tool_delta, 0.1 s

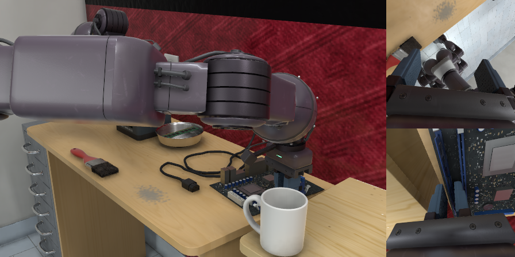R 203 454 854, 0 100 0, -53 0 85, 16. L -181 254 1010, 17 84 -51, 2 -52 -85, 94. Camera 488, -1 34 94, 100 2 0

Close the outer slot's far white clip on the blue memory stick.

R494498481500501500484 L500500501
